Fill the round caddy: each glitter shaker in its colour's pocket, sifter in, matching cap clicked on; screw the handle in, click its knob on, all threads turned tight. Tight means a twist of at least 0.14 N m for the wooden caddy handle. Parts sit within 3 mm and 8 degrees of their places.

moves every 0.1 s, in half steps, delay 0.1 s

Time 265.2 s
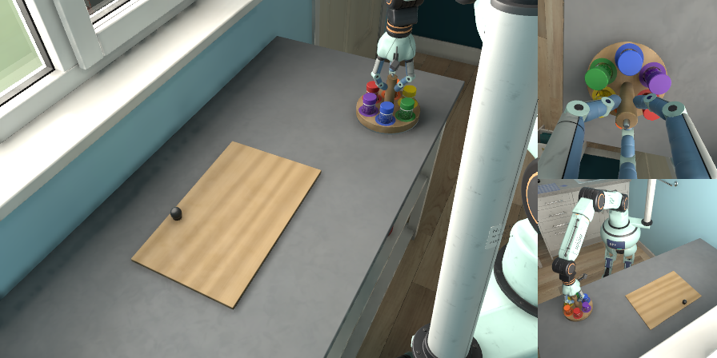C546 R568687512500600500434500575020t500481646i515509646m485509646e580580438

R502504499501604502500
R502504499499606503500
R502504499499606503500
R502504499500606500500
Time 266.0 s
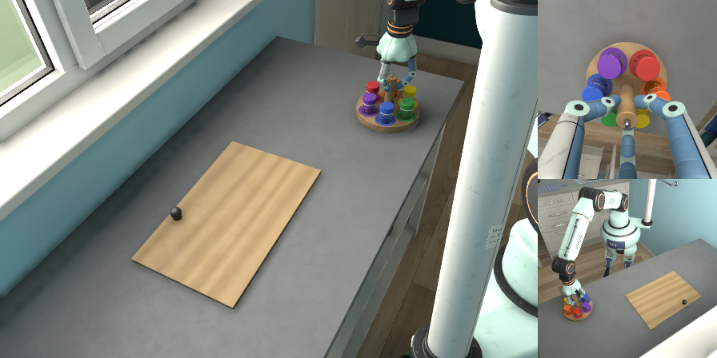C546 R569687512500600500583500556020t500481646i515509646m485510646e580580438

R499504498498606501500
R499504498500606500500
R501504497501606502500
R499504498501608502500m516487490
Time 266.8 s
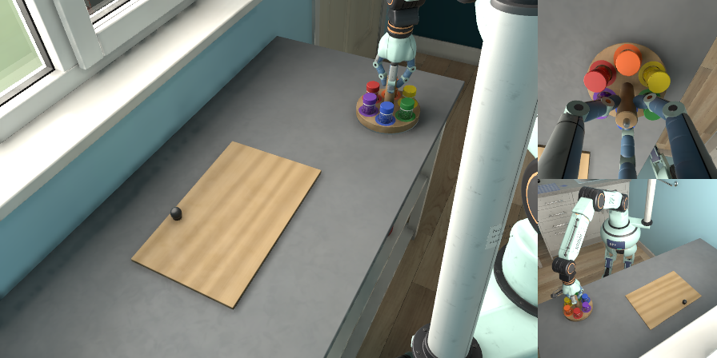C546 R569687511500600500562500422020t500481646i515509646m485509646e580579437

R500504500498530501500
hold
hold
R500500500500500500500
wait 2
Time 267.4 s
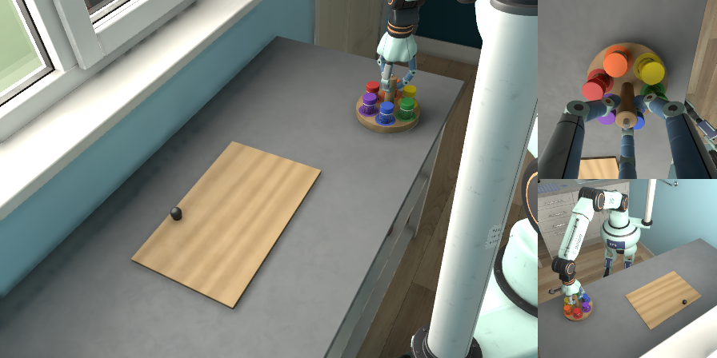C546 R569687511500600500543500410020t500481646i515509646m485509646e580580438

hold
Rm515488490
Rt500507497i492495496m507494496
Rt500499500i501500500m500500501
Rt500498500i502501500m498501500
Rt500496500i504502500m496502500
Rt500496500
hold
Ri502501500m497501500
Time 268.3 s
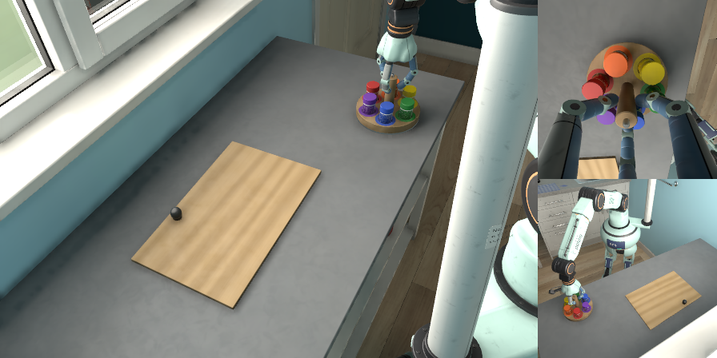C546 R569687511500600500543500410029t500476646i519511646m481511646e580580438

Ri502501500
hold
R498496501500498500500
R498496501502470499500
R500498500502428499500
R500500500499402498500
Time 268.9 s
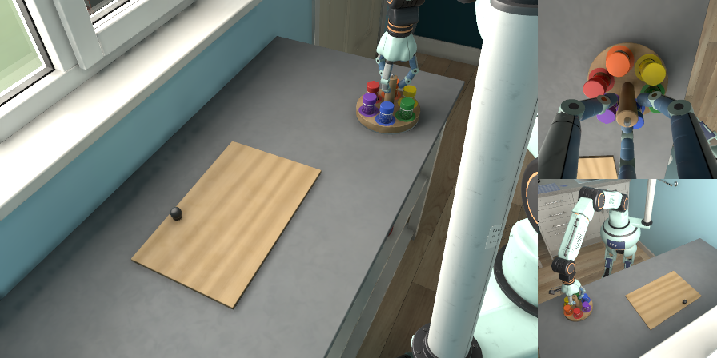C546 R568687511500600500551500414033t500475646i521512646m479512646e580579437

R500500500499396498500
R500500500500394500500
R500500500500392500500
R500500500499394498500
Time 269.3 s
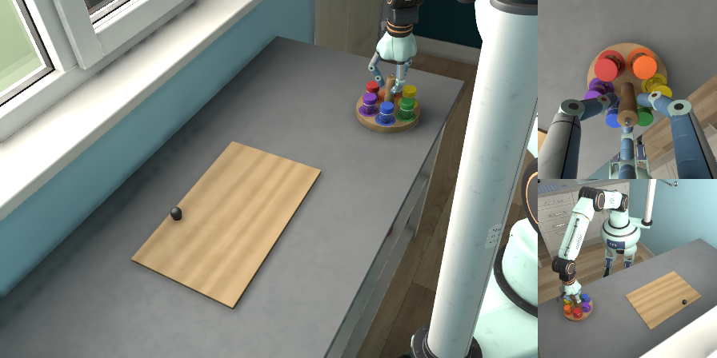C546 R568686511500600500596500473033t500475646i521512646m479512646e580579437

R500500500499394498500
R500500500500394500500
R500500500500394500500
R500500500500394500500
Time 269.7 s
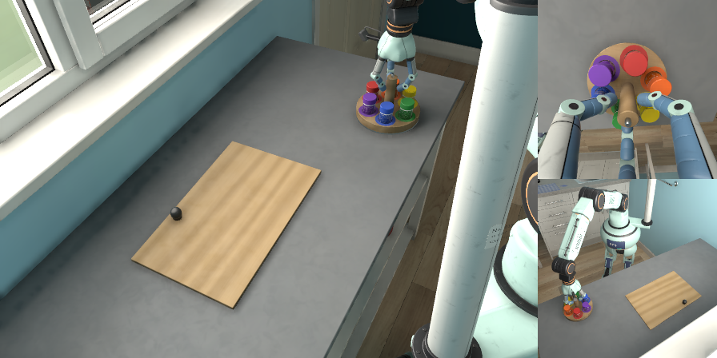C546 R568687511500600500586500551033t500475646i521512646m479512646e580579437

R500500500500396500500
R500500500500394500500
R500500500501392497500
R500500500501394497500
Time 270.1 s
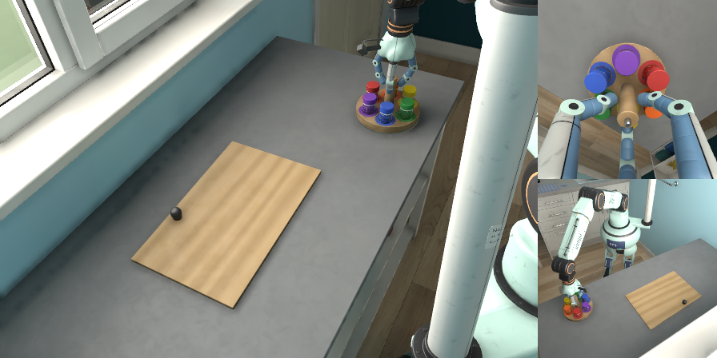C546 R568686511499600500523500597033t500475646i521512646m479512646e580579437

R500500500499394498500
R500500500500392500500
R500500500500396500500
R500500500499396498500
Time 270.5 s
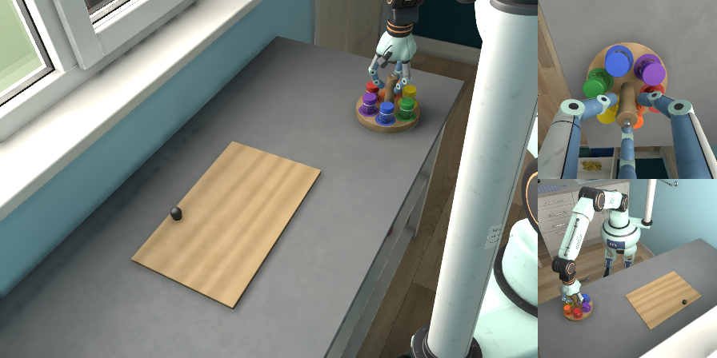C546 R568687511500600500445500584033t500475646i521512646m479512646e580579437

R500502500499394498500
R500500500499394498500
R500500500502394499500
R500500500500394500500
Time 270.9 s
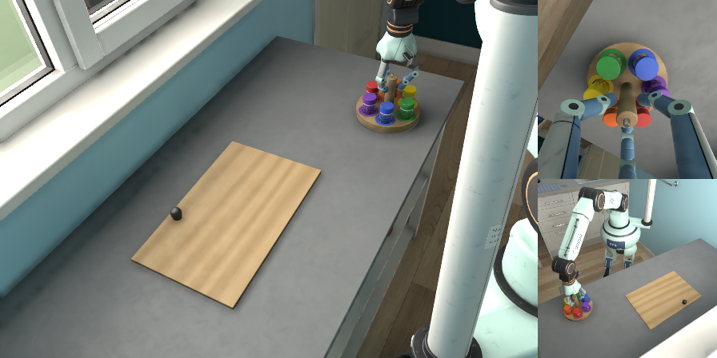C546 R568687511500600500400500510033t500475646i521512646m479512646e580579437

R500500500499394498500
R500500500501394497500
R500500500502394499500
R500500500500396500500
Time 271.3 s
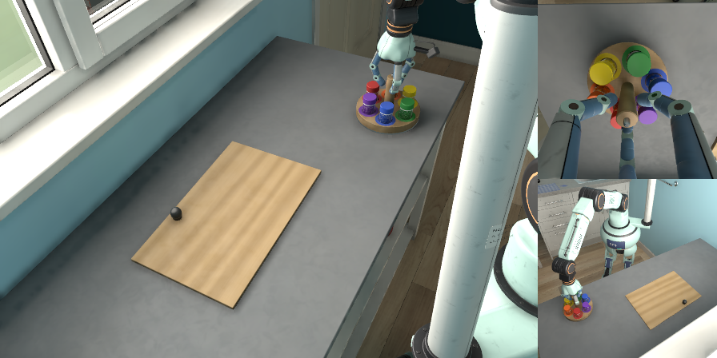C546 R568687511500600500418500443033t500475646i521512646m479512646e580579437

R500500500499394498500
R500500500499422498500
R500500500500466500500
hold
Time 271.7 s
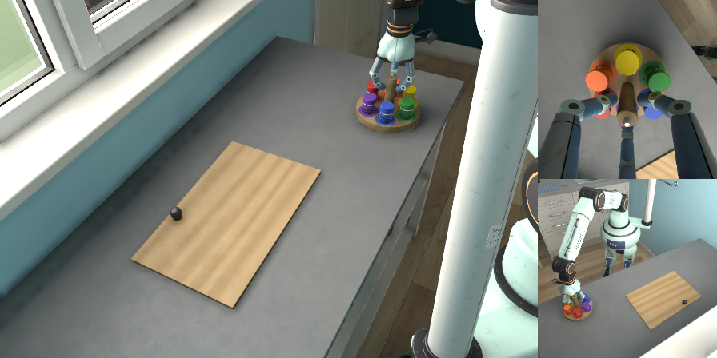C546 R568687511500600500475500403033t500475646i521512646m479512646e580579437

hold
R500500500500500500500t500505500i497498500m503498500
hold
Rt500505500m503498500
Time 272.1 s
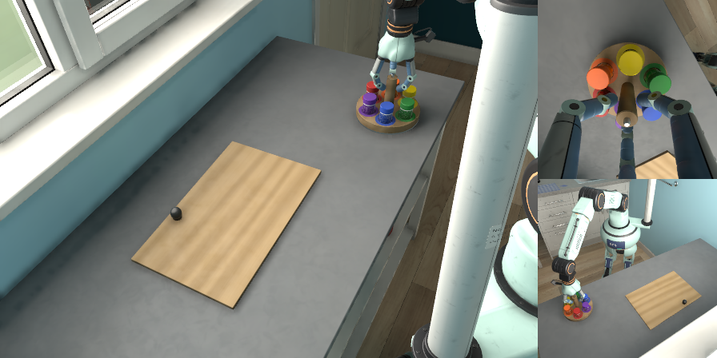C546 R568687511500600500479500402028t500479647i519511646m481511646e580579437

Rt500505500i497498500m504498500
Rt500501500i497498500
Rt500499500i497498501m504498501
Rt500504498i497498498m503498498
Rt500511496i490495495m510494495
Rt500517493i483491490m517490490
Rt500517492i483490490m518490489
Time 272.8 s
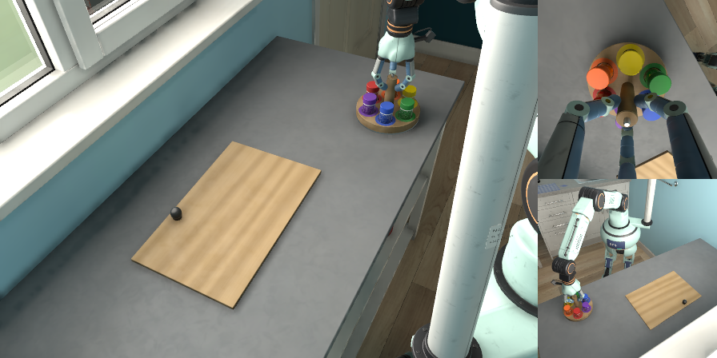C546 R568687511500600500479500402021t500482647i516509646m484509646e580579437

R499500498500510500500t500515493
R499500498500548500500
R500500500500586500500i483490490m516489490
R500502500501602502500
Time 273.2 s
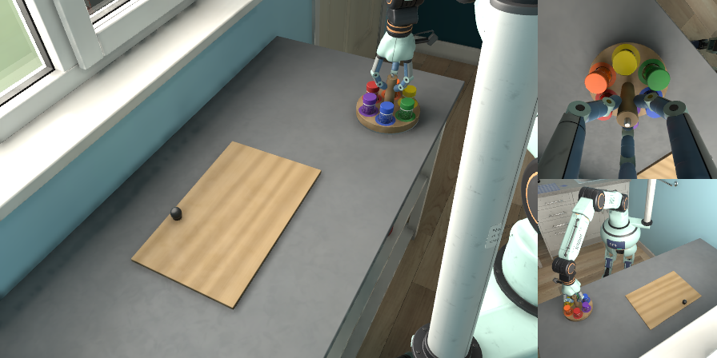C546 R568687512501600500447500415020t500482646i516509646m485510646e580580437

R499502498501606502500
R502504499499606503500
R500504500498604501500
R499504498498606501500
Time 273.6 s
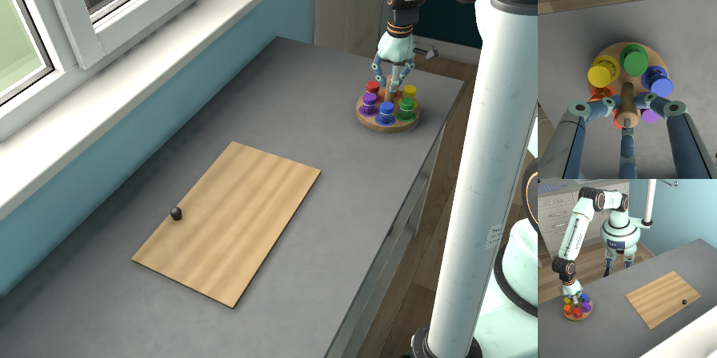C546 R569687512500600500405500470020t500482646i516509646m485509646e580579437

R499504498501606502500
R500504500501606502500
R500504500499604503500
R500504500499604503500
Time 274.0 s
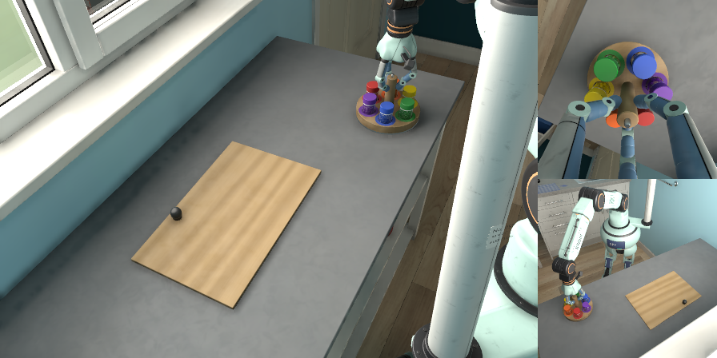C546 R569687511500600500411500546020t500482646i516509646m485509646e580580437

R499504498498608501500
R499504498500606500500
R500504500501608502500
R500504500501604502500
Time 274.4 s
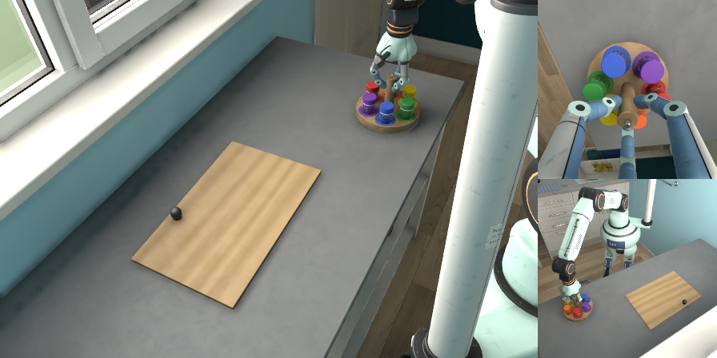C546 R569687511500600500473500596020t500483646i516509646m485509646e580580438

R500504500501604502500
R500504500501608502500m516488490
R500504500501606502500
R500504500498606501500
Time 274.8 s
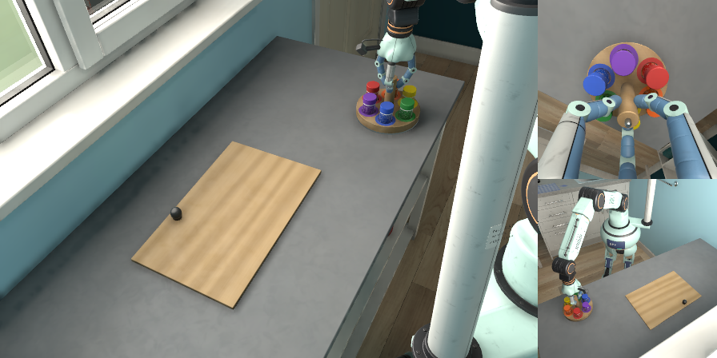C546 R569687511500600500558500581020t500483646i516509646m485509646e580579437

R500504500498606501500
R500504500501608502500
R500504500501606502500
R500504500500606500500
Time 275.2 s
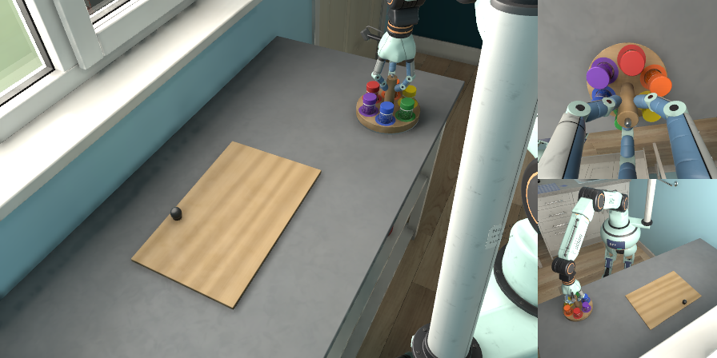C546 R568687511499600500599501515020t500483646i516509646m485509646e580580438

R500504500500606500500
R500504500500608500500
R500504500500608500500
R500504500500606500500
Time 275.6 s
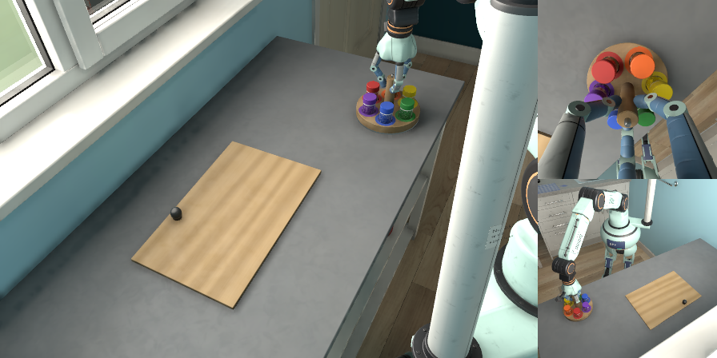C546 R568687511500600500585500447020t500482646i516509646m485509646e580580438

R500504500500594500500
R500504500500558500500
R500504500500520500500
hold
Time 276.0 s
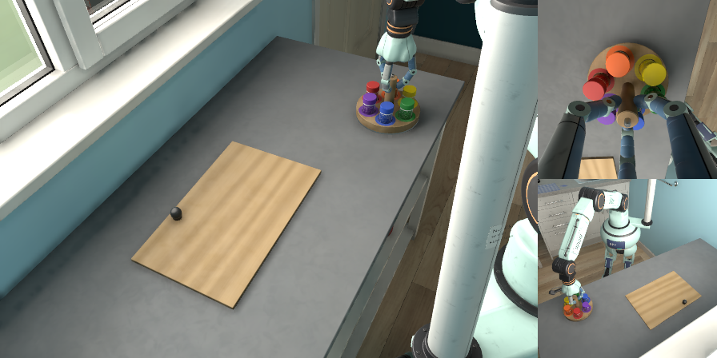C546 R568687511500600500544500410020t500482646i516509646m485509646e580580438

Rm515487490
R500500500500500500500
hold
hold
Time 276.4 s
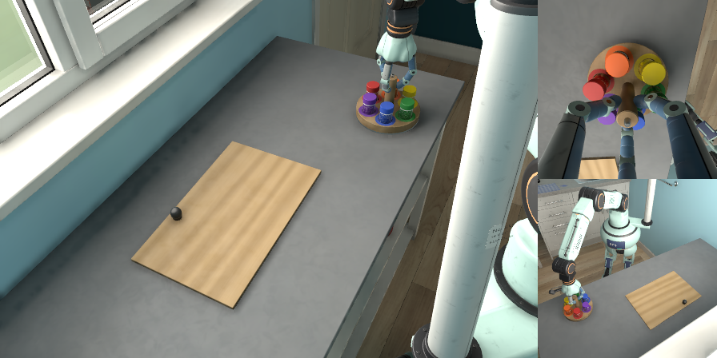C546 R568687511500600500544500410020t500482646i516509646m484509646e580580437

hold
Rt500512495i487492493m513490493
Rt500505498i495497497m505496497
Rt500499500i501500500m499500500
Rt500497500i502501500m497501500
Rt500495500i504502500m496502500
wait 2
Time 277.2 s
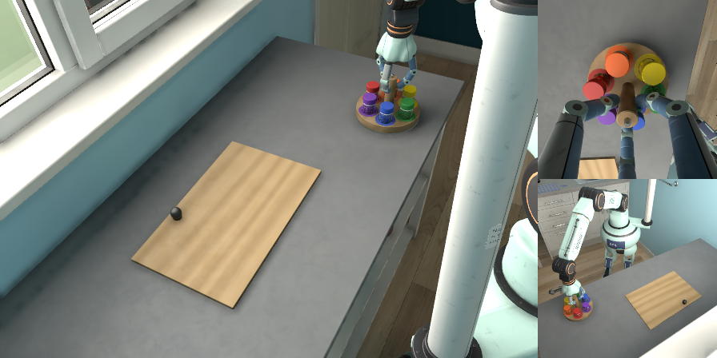C546 R568687511500600500544500410028t500478647i519511646m481510646e580580437

Rt500498500
Ri501501501m499501501
R500498500
R500496500500494500500t500499500
R500496500500458500500m499501500
R502498499499418498500
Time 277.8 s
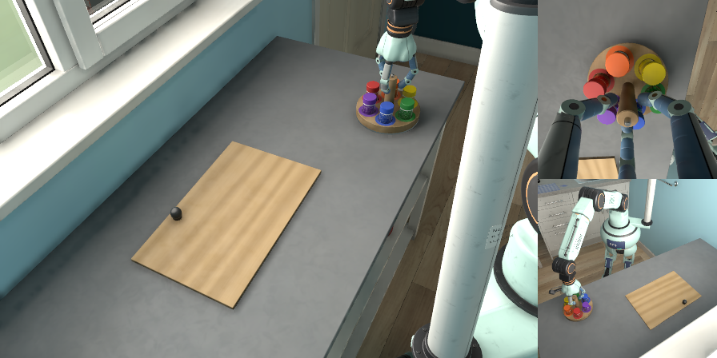C546 R568687511500600500546500411033t500475647i522512647m479512647e580579437

R502500499499398498500
R500500500500394500500
R500500500500396500500
R500500500500392500500
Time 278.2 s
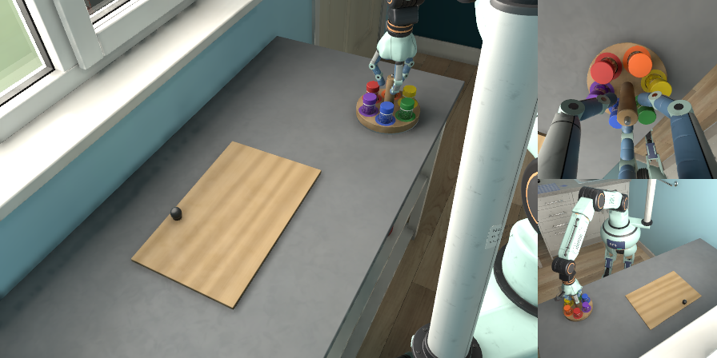C546 R568686511500600500592500461034t500475647i522513647m478513647e580579437

R500500500499394498500
R500500500499396498500
R500500500500394500500
R500500500500394500500
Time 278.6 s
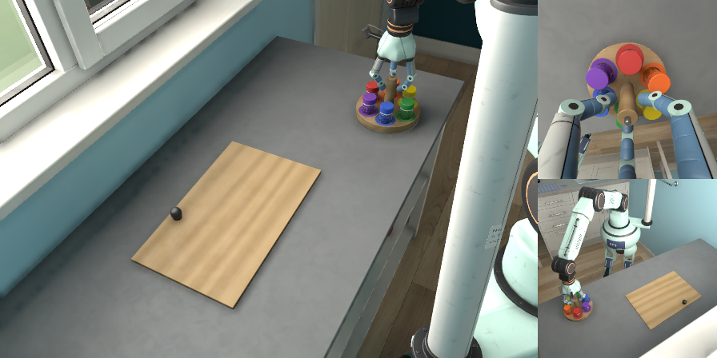C546 R568686511500600500588500548034t500475647i522513647m478513647e580579437

R500500500500392500500
R500500500500394500500
R500500500500396500500
R500500500501394497500
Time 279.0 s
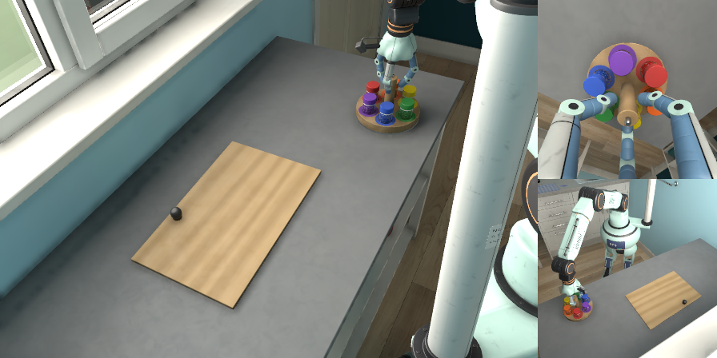C546 R569686511500600500536500593034t500475647i522513647m478513647e580579437

R500500500501394497500
R500500500499392498500
R500500500500392500500
R500500500500394500500
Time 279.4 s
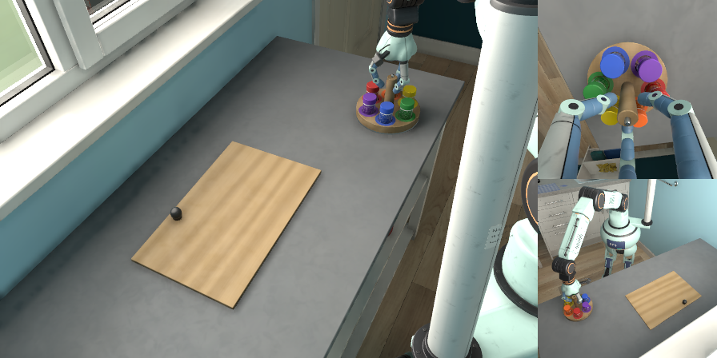C546 R569686511500600500458500591034t500475647i522513647m478513647e580579437

R500500500499394498500
R500502500499394498500
R500500500500394500500
R500500500502394499500
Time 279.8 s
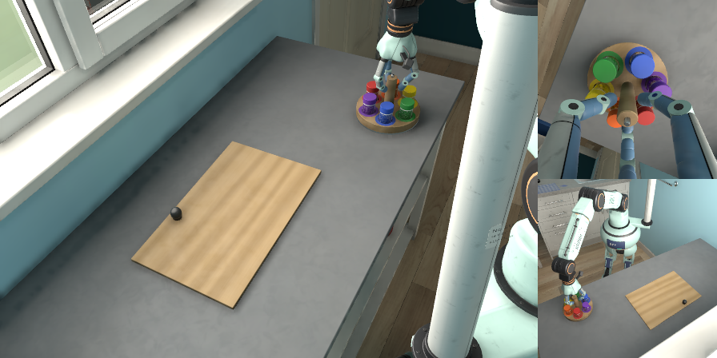C546 R569687511500600500406500533034t500475647i522513647m478513647e580580437

R500500500501394497500
R499500498499394498500
R500500500500394500500
R500500500500392500500
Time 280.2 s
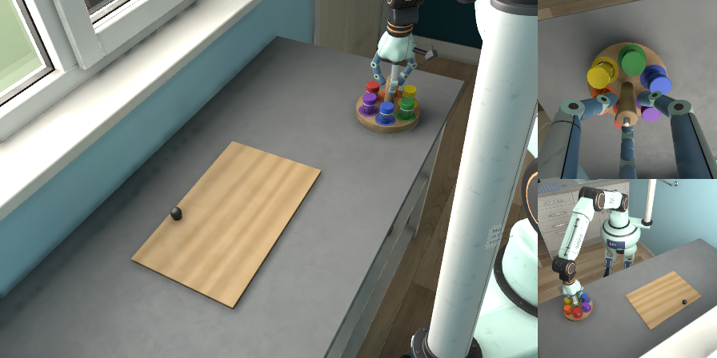C546 R568686511500600500411500455034t500475647i522513647m478513647e580579437

R500500500501392497500
R500500500501398497500
R500500500500436500500
R500500500500476500500
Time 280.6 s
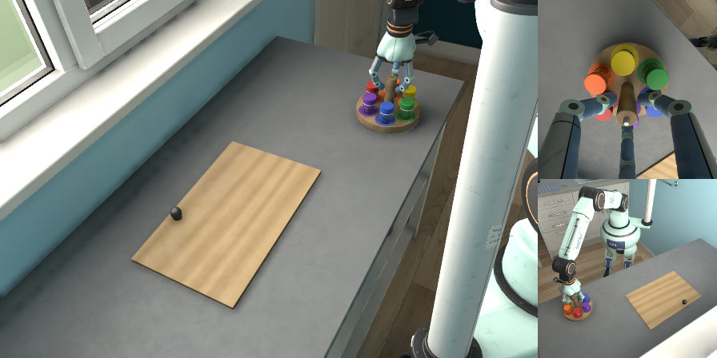C546 R568686511501600500469500405034t500475647i522513647m478513647e580579437

R500500500500496500500
hold
Rt500505500i496497500m504497500
hold
